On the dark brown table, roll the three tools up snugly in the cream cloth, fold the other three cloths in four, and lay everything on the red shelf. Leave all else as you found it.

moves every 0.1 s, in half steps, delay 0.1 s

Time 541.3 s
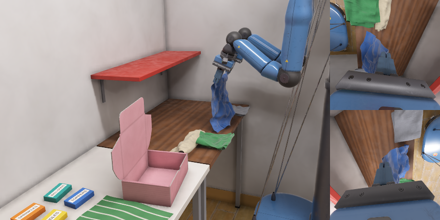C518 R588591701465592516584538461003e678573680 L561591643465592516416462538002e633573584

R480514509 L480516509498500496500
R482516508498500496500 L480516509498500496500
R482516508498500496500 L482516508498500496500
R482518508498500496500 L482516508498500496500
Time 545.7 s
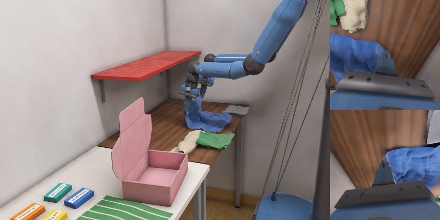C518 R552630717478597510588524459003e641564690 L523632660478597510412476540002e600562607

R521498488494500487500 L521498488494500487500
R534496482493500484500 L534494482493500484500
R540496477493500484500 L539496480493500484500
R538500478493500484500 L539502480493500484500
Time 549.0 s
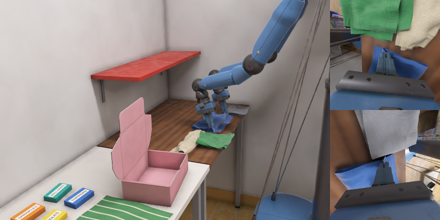C518 R587652699528595487586469460003e641564689 L557652643528595487414531539002e599562608

R505506498493500484500 L504504498493500484500
R502508499497500493500 L500508500497500493500
R498510501502500504500 L496514502502500504500
R498510501505500511500 L498514501505500511500
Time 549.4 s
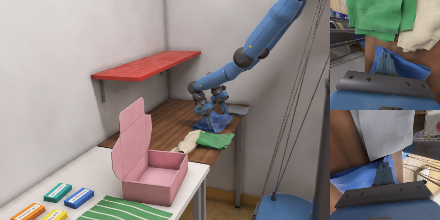C518 R588653699538591483583459462003e633559692 L558653643537591483417541538002e591555614

R498508501507500516500 L498510501507500516500
R500506500509500520500 L500508500509500520500
R500506500510500522500 L498506501510500522500
R500504500509500520500 L498506501509500520500
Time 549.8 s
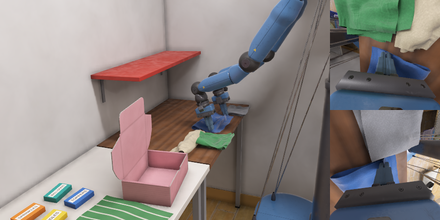C518 R587656699525596488587473460003e644566688 L557656643525596489413527540002e601563607

R498502501507500516500 L498504501507500516500
R498502501506500513500 L498502501506500513500
R500502500504500509511 L498502501504500509511
R504502498505500511500 L504502498505500511500
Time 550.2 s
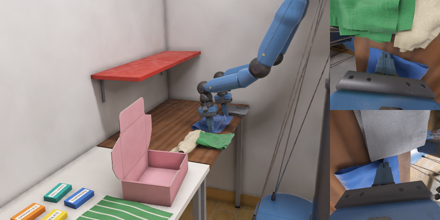C518 R587656699514599494590485459003e652569686 L557656643514599494410515541002e608567602

R509500496506500513526 L509500496506500513526
R515498493504500509500 L513498494504500509500
R515498493502500504540 L516498493502500504540
R515500493 L515498493
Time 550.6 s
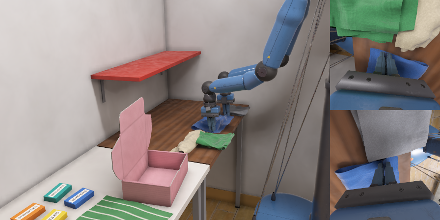C518 R589656698507600497591493458024e659571684 L559656642507600497409507541022e615570598

R513500494500500500518 L513498494500500500520
R509498496 L509498496
R507494497 L507496497
R504488498 L505488498
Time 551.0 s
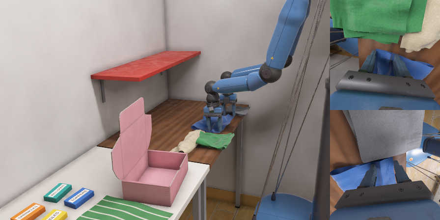C518 R591656697506600497591493458049e662572683 L561656641506600497409507541049e617571596

R502480499 L502480499
R502472499 L500472500
R500468500 L500466500
R498464501 L500464500
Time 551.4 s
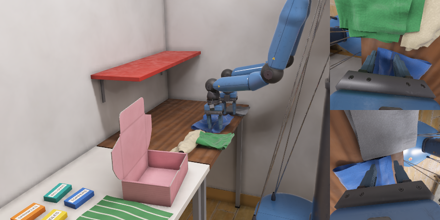C518 R592652697506600497591493458049e664572683 L562652641506600497409507541049e618571595

R500464500 L500466500
R501478502 L500478500
hold
R500500500
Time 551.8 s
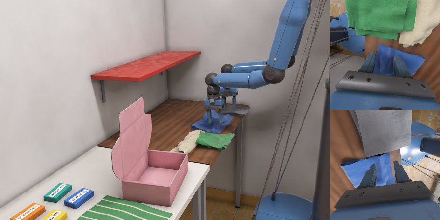C518 R592645697506600497591493458049e665572683 L562645641506600497409507541049e620571594

hold
L500500500
hold
R503498501 L503500501 B501502499
R505498502 L505500502 B501503498
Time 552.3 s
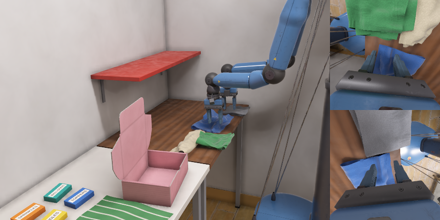C518 R592645697507600497591493458049e665572683 L562645641506600497409507541049e620571594

R506500504500498500500 L508500503 B502505498
R504500505 L508500503 B503506498
R507500506 L508498503500498500500 B503507497
R507500506500498500500 L511500504 B503507496
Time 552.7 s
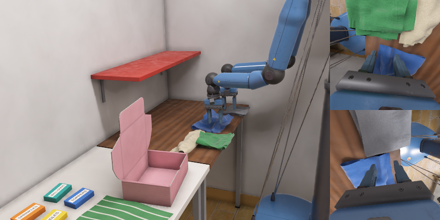C518 R592645697506600497591493458049e665572681 L562645641506600497409507542049e619571592

R511500508 L514500507500498500500 B504509495
R511498510500498500500 L517500508 B505510495
R511500510 L517500507502498499500 B505511494
R511500508502498499500 L516500506502496499500 B505511494
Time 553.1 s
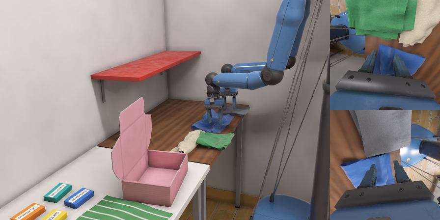C518 R592645697506600497591493458049e664573679 L562645641506600497410507542049e616572590

R513500509502496499500 L517500507 B505512494
R516500510 L520498508500498500500 B505513494
R517500512500498500500 L522498509 B506514493
R515498512500498500500 L522500509500496500500 B507514493
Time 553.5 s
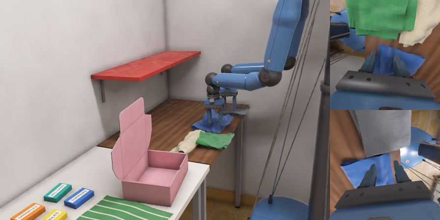C518 R592645697507600497591493458049e663573675 L562645641506600497409507542049e613572586

R515498512500496500500 L521500510 B507514493
R516500514 L521500510499498498500 B506515493
R516502514500498500500 L522500511499498498500 B506515492
R516500512500496500500 L524500510500496500500 B507515492
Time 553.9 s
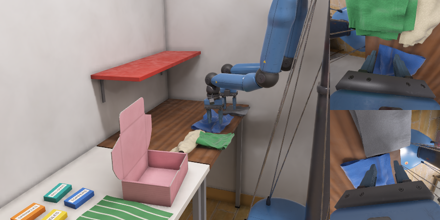C518 R592645697507600497591493458049e661573670 L562645641507600497409508542049e609572582

R516498512 L524498510 B507515493
R517498514500498500500 L522500511500496500500 B506515493
R517500514500496500500 L521500509 B506515493
R516500512 L523500508500498500500 B507514493
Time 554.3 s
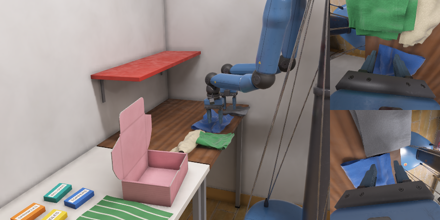C518 R592645697506600497591493458049e659573665 L562645641507600497409507541049e604573579

R516500512500498500500 L521500509502498499500 B507514493
R514500513500498500500 L519500510502496499500 B506513493
R513500511500498500500 L518500508 B505513493
R513500511500496500500 L518498508500498500500 B505512494
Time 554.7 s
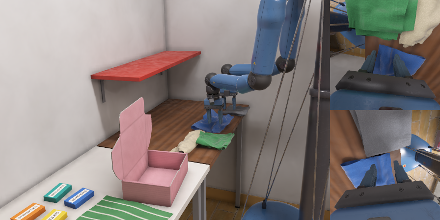C518 R592645697506600497591493458049e656573659 L562645641507600497409507541049e598573574

R515500510 L519498508500498500500 B505511495
R512498509 L516500507 B505510495
R510500508502498499500 L514500508500498500500 B504509495
R510500508 L511500507 B503509496
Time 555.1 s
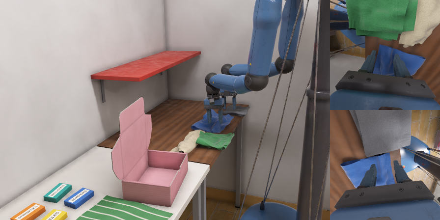C518 R592645697507600497591493459049e654573655 L562645641507600497409507541049e594573572

R509500506 L510500505 B503507496
R508498505 L509498504500498500500 B503506497
R505498504500498500500 L508498502 B502505498
R505500504 L507500503 B502504498
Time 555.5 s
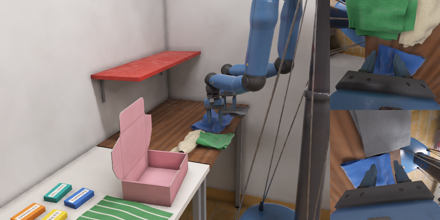C518 R592645697507600497591493458049e653573653 L562645641507600497409507541049e592573571

B501502498
R501500502
hold
hold
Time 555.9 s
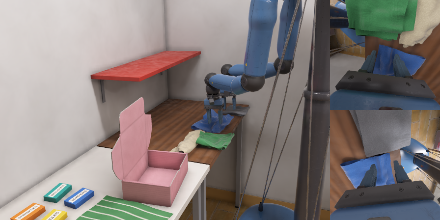C518 R592645697507600497591493459049e652573653 L562645641507600497409507542049e591573571

hold
hold
hold
R499498498500504500500 L499498503500504500500
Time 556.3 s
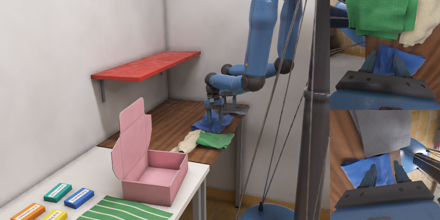C518 R592645697507600497591493459049e652573653 L562645641507600497409507542049e591573571

R498496497501508502503 L497496507500508500500
R497492492500516504500 L493492512500516500500
R497488488502522506504 L492488517503522501503
R495486484502528506500 L491486523503528501500
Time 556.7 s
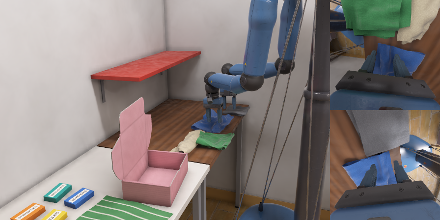C518 R591644696504600497587495450049e653573652 L561644643507600497414507550049e590573572

R494486483502532506504 L490484525502532499500
R492486484503534508500 L490484525502534499500
R491486482503534508500 L488486526503534501500
R491486482503534508500 L489486528503532501500
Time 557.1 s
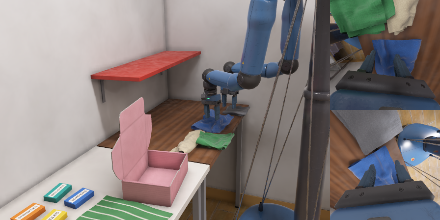C518 R590641692499600499572500431055e657573650 L558641648506600497428506570052e588572577

R491488482503532508504 L492486529503532501503
R493488481503532508500 L492486529503534501500
R490488480503534508500 L491486530502534499500
R490488480501534509500 L492488529502532499500
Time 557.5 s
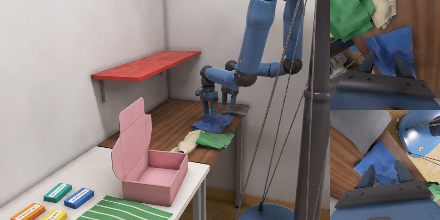C518 R588638688493600503552506415059e661573647 L556638655505600498449505586055e586570583

R490488480500534507504 L492490529503532501503
R490490480500534507500 L492490529503534501500
R489492479498532508500 L493488530502534499500
R489490479495532508500 L493490530502534499500
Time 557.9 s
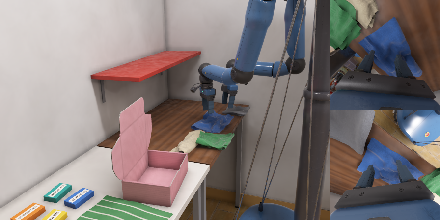C518 R585636684488599505527509404063e664573646 L555636661505600498472503596058e584568589

R489490479495534508500 L493490530502534499504
R488492477497534507500 L494490532502534499500
R487492475497532507503 L494492532502534499500
R487492475495532508500 L494492532502532499500
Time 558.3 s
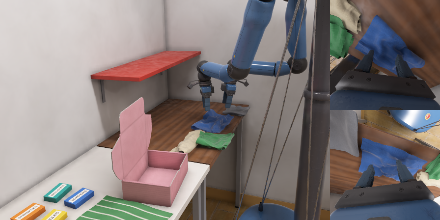C518 R583634679484598507501507400063e666572646 L553634668505600497499503600062e581565596

R487492475495534508504 L495492534503532498504
R485492476495534508500 L497492533502534496500
R485492476495532508505 L497492533501534497500
R488494477497530507500 L496494531502530499500
